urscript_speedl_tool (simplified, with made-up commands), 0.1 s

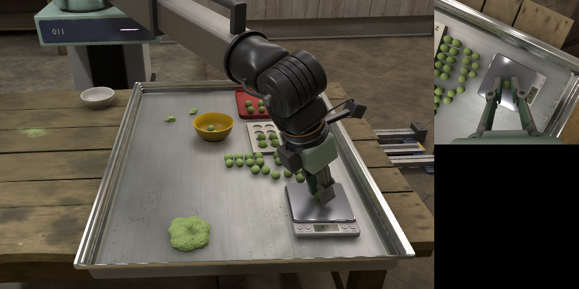R 168 449 568, 31 93 17, 47 0 -88, 17. Camera 494, -1 53 85, 100 2 0

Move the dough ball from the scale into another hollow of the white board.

speedl(in_tool([0.078, -0.092, -0.034, 0.05, 0.04, -0.17]), a=5)
rq_move(216)
